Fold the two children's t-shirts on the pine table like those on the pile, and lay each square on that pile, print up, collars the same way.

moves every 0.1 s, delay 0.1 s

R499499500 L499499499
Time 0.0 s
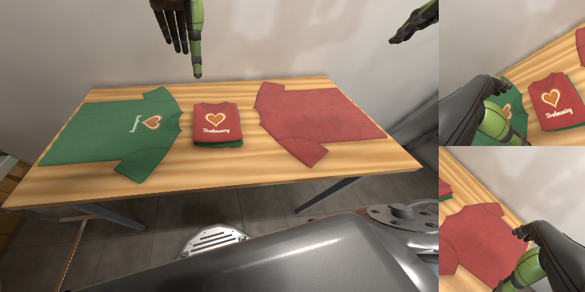C552 R602526333500600500477500597096t515488623i521606624m504606625r487607622l472604602e627526256 L486532333500600499524500403096t515512623i521394624m504394625r487393622l472396602e421501283 E486553

E491498
E468493
E435485
E402478
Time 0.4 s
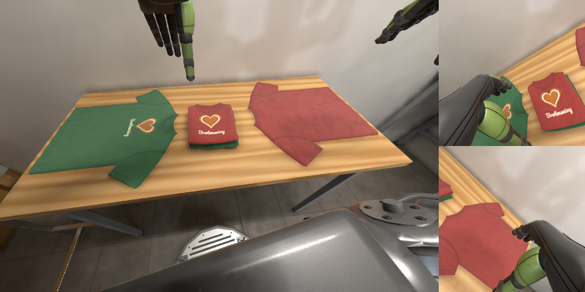C551 R591527344500600500466500594096t515488623i521606624m504606625r487607622l472604602e623526270 L475532330500600499535499406096t515512623i521394624m504394625r487393622l472396602e416502273 E480551

E377472
E363470
E364470
E380473
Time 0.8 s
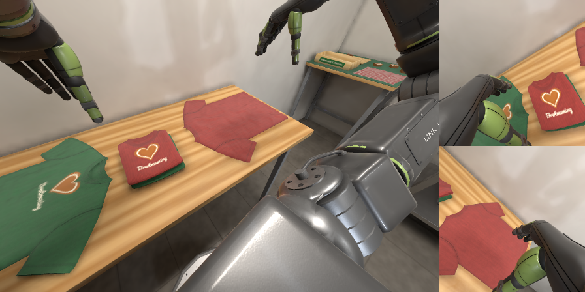C545 R530529372500600500427500568096t515488623i521606624m504606625r487607622l472604602e592528320 L433534307500600499574499432096t515512623i521394624m504394625r487393622l472396602e406504229 E453545

E408479
E444487
hold
hold
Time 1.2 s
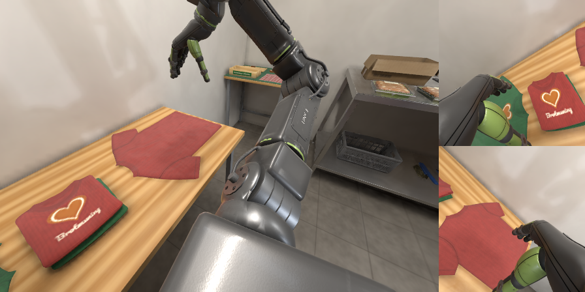C540 R474530371500600500407500536096t515488623i521606624m504606625r487607622l472604602e551530348 L409536274500600500594499465096t515512623i521394624m504394625r487393622l472396602e414505193 E431540

hold
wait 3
E502501
E516504
E542511
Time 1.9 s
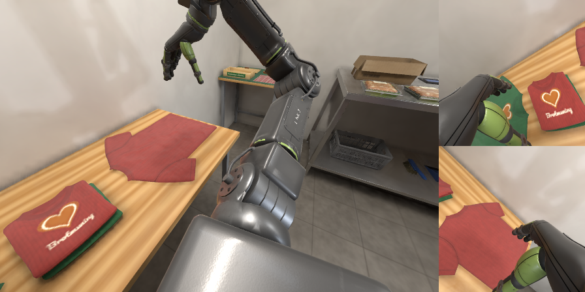C540 R473530371500600500406500535096t515488623i521606624m504606625r487607622l472604602e550530348 L408536274500600500594499466096t515512623i521394624m504394625r487393622l472396602e414505192 E430540

E575519
E607528
E632534
E647538
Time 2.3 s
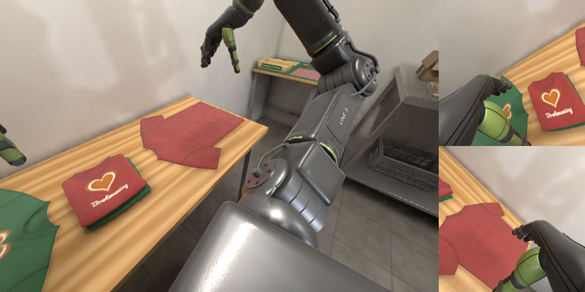C545 R520529373500600500423500563096t515488623i521606624m504606625r487607622l472604602e586528327 L427534302500600499578499438096t515512623i521394624m504394625r487393622l472396602e406504223 E449545

E650538
E642536
E622531
E593524
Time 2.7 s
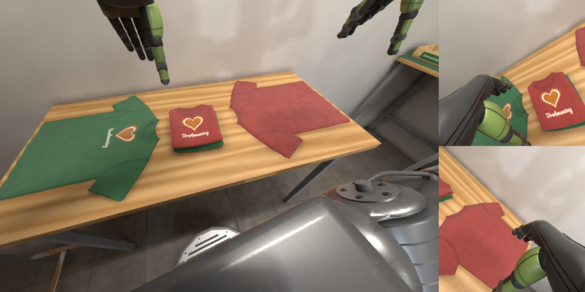C553 R592526343500600500468500595096t515488623i521606624m504606625r487607622l472604602e624526268 L476531331500600499533499406096t515512623i521394624m504394625r487393622l472396602e416501275 E481553

E557515
hold
hold
hold
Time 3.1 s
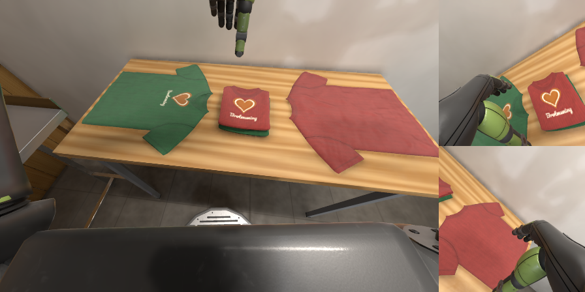C558 R623525309500600500500500600096t515488623i521606624m504606625r487607622l472604602e629524228 L509530335500600499501499400096t515512623i521394624m504394625r487393622l472396602e435500301 E500558

hold
hold
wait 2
B500497499
B501491498
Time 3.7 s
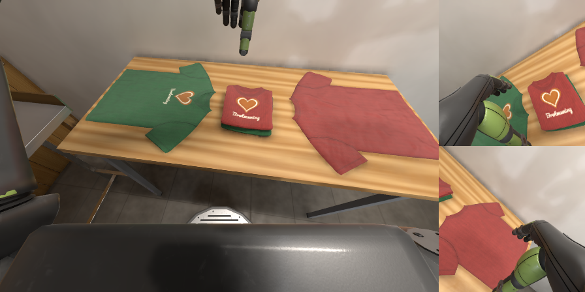C558 R623524308500600500500500600096t515488623i521606624m504606625r487607622l472604602e629524227 L510530335500600499501499400096t515512623i521394624m504394625r487393622l472396602e435500301 E500558

R500499499 B501483497
B501475496
B502468494
B503462493
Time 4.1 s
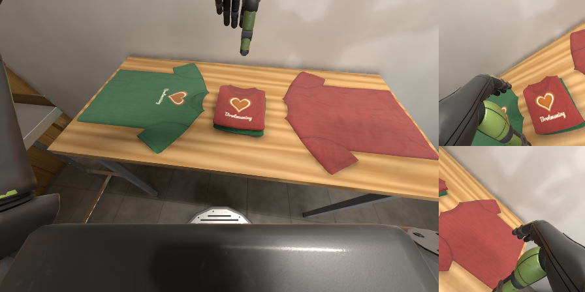C558 R624524308500600500500500600096t515488623i521606624m504606625r487607622l472604602e629525227 L510530335500600499501499400096t515512623i521394624m504394625r487393622l472396602e436500301 E500558

B503457492
B503452491
B503448490
B503444490
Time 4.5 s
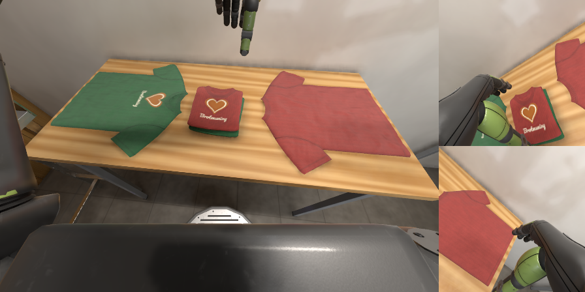C558 R624524308500600500500500600096t515488623i521606624m504606625r487607622l472604602e626525227 L510530335500600499501499400096t515512623i521394624m504394625r487393622l472396602e433500301 E500558

B503441489
B503440489
B503439489
B503440489
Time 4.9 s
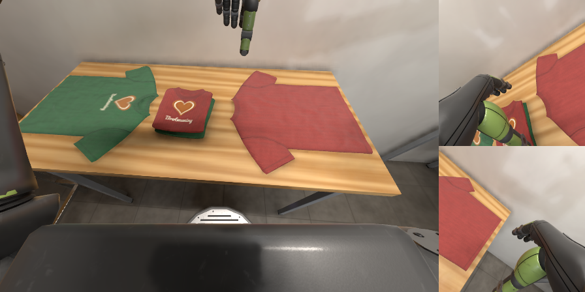C558 R623525308500600500500500600096t515488623i521606624m504606625r487607622l472604602e628524227 L510530335500600499501499400096t515512623i521394624m504394625r487393622l472396602e435500301 E500558

B504440489
B504443489
B503446490
B503450490
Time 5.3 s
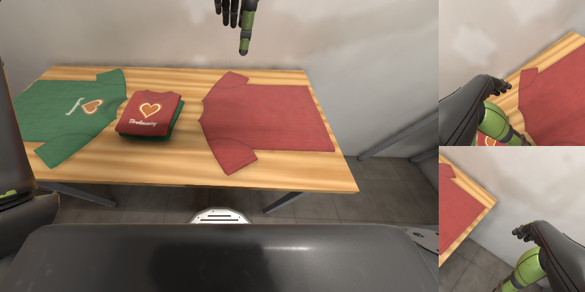C558 R623525308500600500500500600096t515488623i521606624m504606625r487607622l472604602e628524227 L509530335500600499501499400096t515512623i521394624m504394625r487393622l472396602e434500301 E500558

B503453491
B502459492
B502465494
B502472495
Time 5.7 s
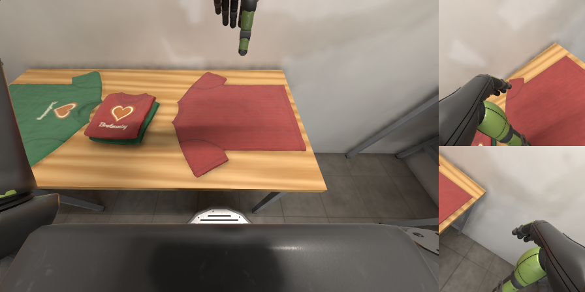C558 R623525308500600500500500600096t515488623i521606624m504606625r487607622l472604602e628524227 L509530335500600499501499400096t515512623i521394624m504394625r487393622l472396602e434500301 E500558

B501478496
B501486497
B501493499
hold
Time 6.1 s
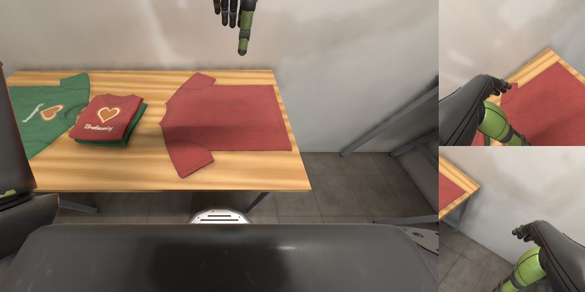C558 R623525308500600500500500600096t515488623i521606624m504606625r487607622l472604602e628524227 L509530335500600499501499400096t515512623i521394624m504394625r487393622l472396602e433500301 E500558

hold
hold
hold
hold
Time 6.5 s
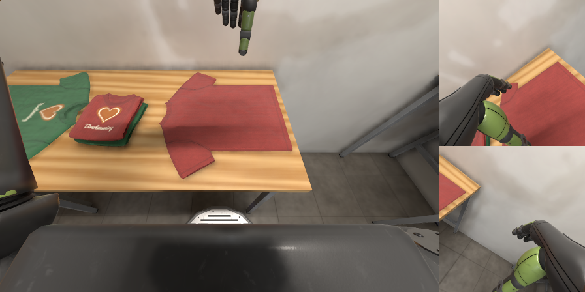C558 R623524308500600500500500600096t515488623i521606624m504606625r487607622l472604602e629524227 L510530335500600499501499400096t515512623i521394624m504394625r487393622l472396602e435500301 E500558

hold
R498499500 L498500500
Re502502501 Le499497502
Re503502501 Le499495503
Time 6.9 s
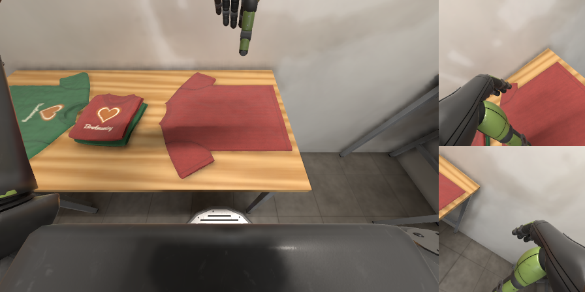C558 R623525308500600500500500600096t515488623i521606624m504606625r487607622l472604602e629525227 L509531335500600499501499400096t515512623i521394624m504394625r487393622l472396602e435500302 E500558

Re504503502 Le499493503
Re504503502 Le499493503
Re504501501 Le499492503
Re503499498 Le499491504
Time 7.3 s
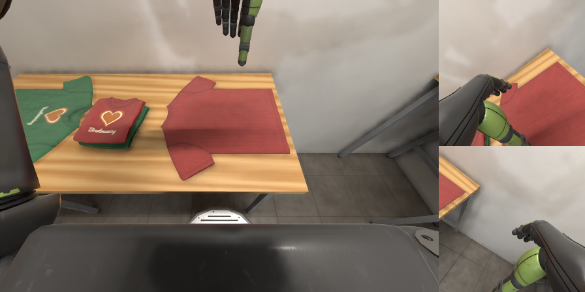C558 R623530308500600500501500600096t515488623i521606624m504606625r487607622l472604602e630530228 L510535335500600499501499400096t515512623i521394624m504394625r487393622l472396602e434502302 E500558

R498499500e501494494 Le499490505
Re500488490 Le499488505
Re498483486 Le499488505
Re497480484 Le499488505
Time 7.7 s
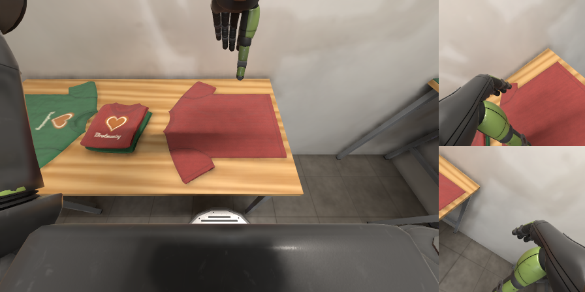C558 R623538308500600500501500600096t515488623i521606624m504606625r487607622l472604602e630534224 L510544335500600500501500400096t515512623i521394624m504394625r487393622l472396602e433505305 E500558

Re496479484 Le500488505
Re496479485 Le500487505
R499499499e496479486 L499500500e500488505
Re496479488 Le500488505
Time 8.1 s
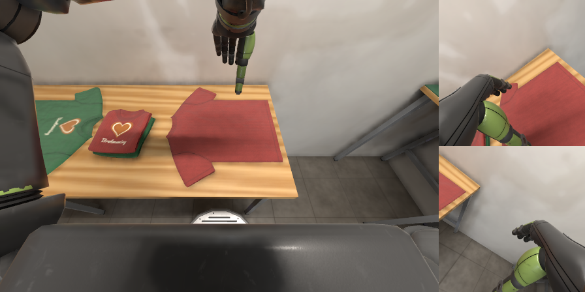C558 R623547308500600500501500600096t515488623i521606624m504606625r487607622l472604602e629534218 L510553335500600499501499400096t515512623i521394624m504394625r487393622l472396602e432509307 E500558

Re497479489 Le501488505
Re497479490 Le501488505
Re497479491 Le501488505
R499498499e497479491 Le501488505
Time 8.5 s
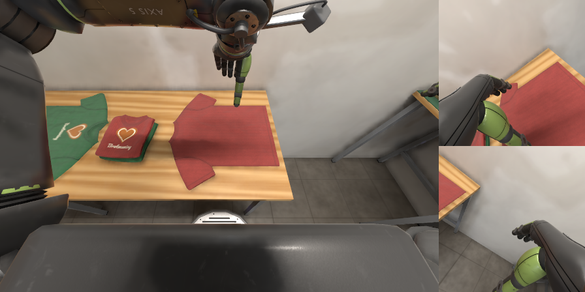C558 R623556308500600500501500600096t515488623i521606624m504606625r487607622l472604602e628534214 L509562335500600499501499400096t515512623i521394624m504394625r487393622l472396602e432512309 E500558

Re497478492 Le502488505
Re497478493 Le502488505
R498499499e498479494 L499499499e502488504
Re498481495 L499498499e502489504
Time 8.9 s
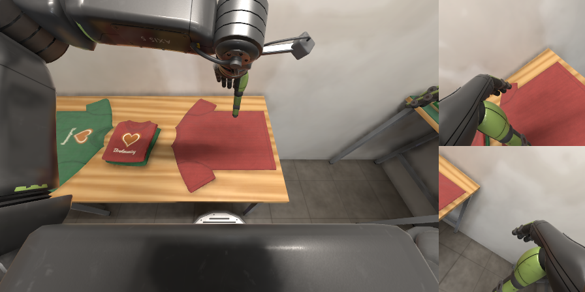C558 R623565308500600500501500600096t515488623i521606624m504606625r487607622l472604602e627534211 L509571335500600499501499400096t515512623i521394624m504394625r487393622l472396602e432516311 E500558

Re499485496 Le502492503
Re499488497 Le502494503
R499498498
Re499493499 Le502496501
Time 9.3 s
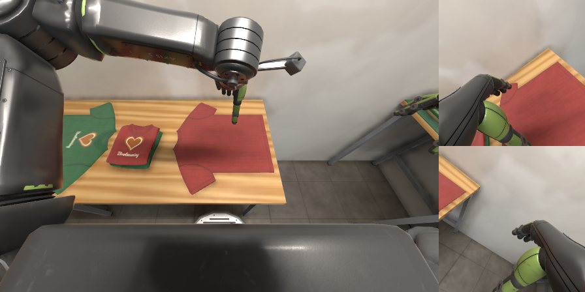C558 R623571308500600500501500600096t515488623i521606624m504606625r487607622l472604602e626534209 L510576335500600499501499400096t515512623i521394624m504394625r487393622l472396602e433519312 E500558

hold
Re500496500 Le501497501
hold
hold
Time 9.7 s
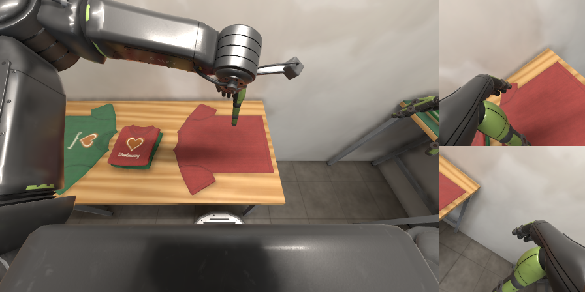C558 R623572308500600500501500600096t515488623i521606624m504606625r487607622l472604602e626533209 L509578335500600500501500400096t515512623i521394624m504394625r487393622l472396602e433520312 E500558

hold
hold
R498498500t500501500i500499500m500499500r500499500l500499500 L498498500t500499500i500501500m500501500r500501500l500501500
R495499502t500512501i500488501m500488500r500488500l500491505 L497499502t500489501i500512501m500512500r500512500l500509505
R491500505t500512501i500486501l500492504 L495500506t500488501i500514501r500512500l500508504
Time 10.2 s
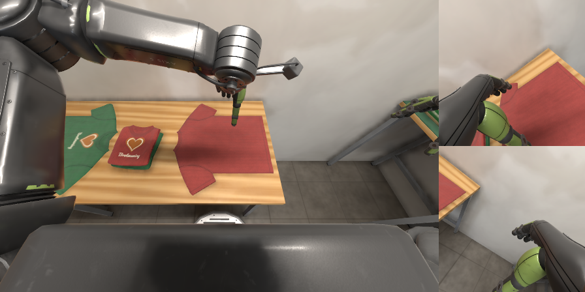C558 R623572308500600500501500600096t515489623i521604625m504605625r487606622l472603603e626533209 L509578335500600499501500400096t515511623i521396625m504395625r487394622l472397603e433520312 E500558

R486500510t500514501i500487500m500488500r500489500 L493502510t500486501i500513500m500512500r500512500
R482501513t500513500i500488500m500488500r500488500l501489503 L491503512t500487500i500512500m500512500r500512500l501511503
R479503516t500513500i500488500m500488500r500488500l500487502 L490505515t500488500i500512500m500512500r500512500l500513502
R476504519t500512500i500488500m500488500r500489500l500488501 L489506518t500488500i500511500m500512500r500512500l500512501
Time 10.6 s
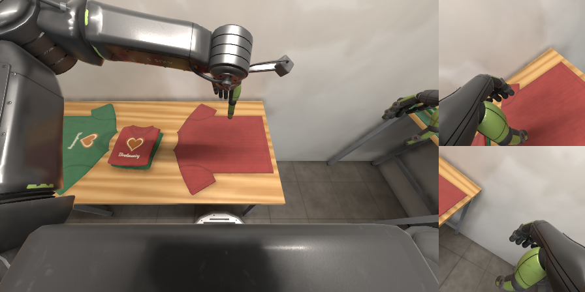C558 R616573314500600500501500600060t515510624i521583625m504586625r488586622l473586610e629534216 L506580341500600499501499400060t515491624i521417625m504414625r488414622l473414610e429522312 E500558

R473506522t500511500i500490500m500488500r500488500l500493499 L487508522t500496500i500505500m500505500r500505500
R470508524i500495500m500495500r500495500l500499499 L486509524t500497500i500503500m500505500r500505500l500501499
R469510526t500502500i500497500m500495500r500495500l500497500 L485510525t500497500i500502500m500504500l500500499
R469511526t500499500m500499500r500497500 L485512525t500501500i500501500m500501500r500503500
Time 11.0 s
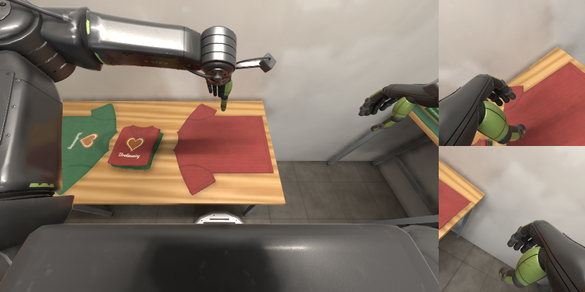C558 R604577325500600500501500600041t515520625i521574625m504576625r488576622l473579609e632540231 L501584351500600499501499400047t515485625i521423625m504422625r488422622l473421609e425526312 E500558

R469513526t500504499i500496499m500497499 L485513525t500495500i500504500m500501500
R470513525t500500499i500499500m500499500 L486513523t499500500i500501500
R471514525t500504500i500498500m500498500 L487513523t500495500i500502500m500502500
R472516525t500499500i500501500m500501500 L487515523t500500499i500498500m500501500
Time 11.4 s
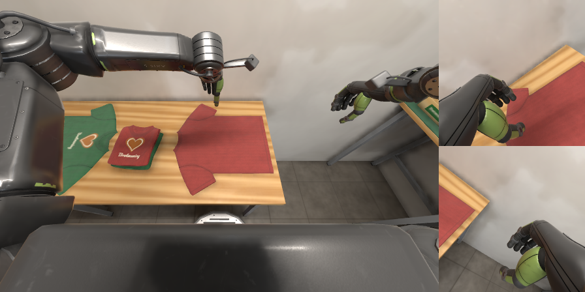C558 R592584336500600500501500600037t515521624i521572625m504573625r488574622l473576610e632550249 L495590362500600499501499400043t515483625i521425625m504424625r488423622l473421609e422531313 E500558

R473517524i500501500m500499500 L487515522501500499500t500500499
R474517524500499500500t500499500m500500501 L488516522t500501500
R475518524m500499500 L489516521
R476519523 L489517520
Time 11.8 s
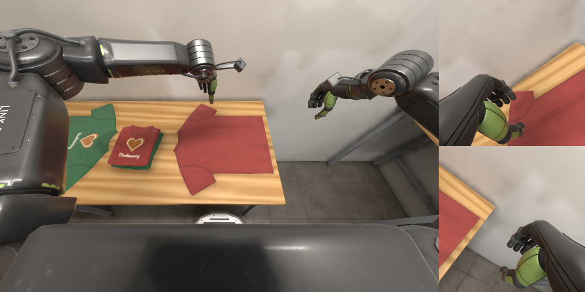C558 R581592347500600500500500600038t515521624i521573625m504573626r488574622l473576610e628560264 L490598372500600499500499400044t515482624i521424625m504424625r488423622l473421609e421536313 E500558

R476519523e485515529 L490517520
R477520522m500501500 L491518520
R479520522 L491518519
R479522522 L491519519
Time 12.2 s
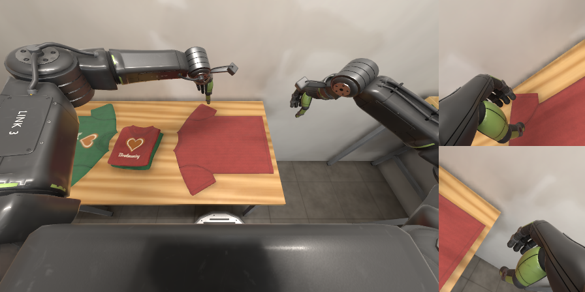C558 R572601358500600500500500600038t515521624i521573625m504573625r488574622l473576610e621567276 L487606381500600499500499400043t515482624i521424625m504424625r488423622l473421609e423542314 E500558

R480521522 L492519518
R481522521 L492518517501500500500
R482522521 L493519517
R483522521 L493520516
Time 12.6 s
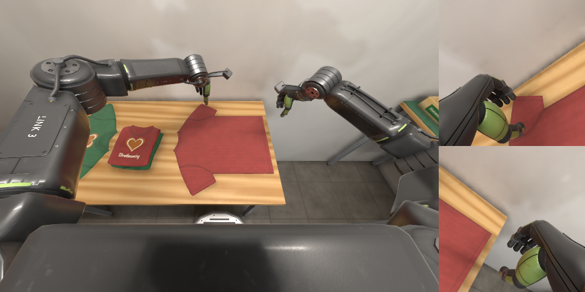C558 R565610366500600500500500600038t515521624i521573625m504573625r488574622l473576610e615572283 L484614388500600500500500400043t515482624i521424625m504424625r488423622l473421609e425546315 E500558

R484523520 L494522516
R484525520 L494523515
R486528519 L494524514
R487528517 L495524513
